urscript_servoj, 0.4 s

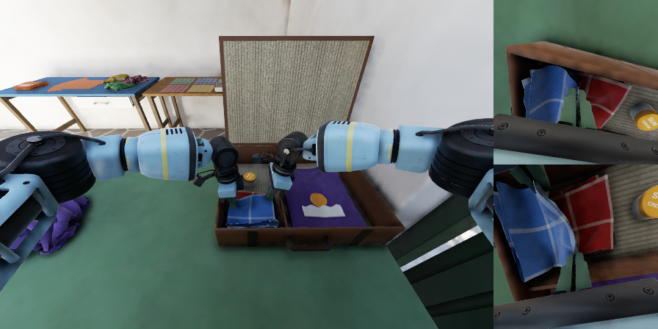R joints 118 23 -114 84 -69 61 -37, 528 -80 915, -7 23 -97, 100 1 -7, 3. L joints 112 18 -105 86 99 -72 -24, 501 45 909, -7 -9 -99, 100 1 -7, 3. Torso joints 455. Base. Head 0 41. Camera 168 0 1378, 75 0 -66, 0 -100 0
servoj([2.0526, 0.4049, -1.9876, 1.4674, -1.2049, 1.0626, -0.6491]) # right
rq_move(249) # right
servoj([1.9565, 0.3137, -1.8382, 1.4977, 1.7210, -1.2555, -0.4147]) # left
rq_move(247) # left
set_torso([0.455])
set_base([0.000, 0.000, 0.0000])
set_head([0.0000, 0.7207])

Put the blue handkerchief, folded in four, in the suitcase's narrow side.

servoj([1.9337, 0.3110, -1.9603, 1.1977, -1.1477, 1.1256, -0.8236]) # right
rq_move(253) # right
servoj([1.8762, 0.2268, -1.8516, 1.2482, 1.7762, -1.2641, -0.5835]) # left
rq_move(243) # left
set_head([-0.0015, 0.7207])
